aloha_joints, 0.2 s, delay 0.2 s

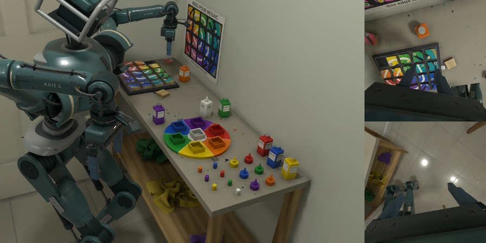R joints 1 130 6 102 131 -88 13, 361 -411 300, 0 0 -100, 0 -100 0, 110. L joints 82 126 -72 100 -84 101 -3, 145 632 182, -1 0 -100, 36 -93 -1, 47. Torso joints 329. Base. Camera 755 -1108 923, -24 81 -53, 94 32 7
[1.425, 2.193, -1.252, 1.746, -1.460, 1.763, -0.052, 0.43, 0.025, 2.274, 0.102, 1.784, 2.284, -1.534, 0.228, 1.00, 0.329, 0.000, 0.000, 0.000]

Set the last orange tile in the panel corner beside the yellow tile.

[0.972, 2.132, -1.003, 1.903, -1.331, 1.819, -0.166, 0.60, 0.024, 2.274, 0.103, 1.783, 2.284, -1.534, 0.228, 1.00, 0.329, 0.000, 0.000, 0.000]
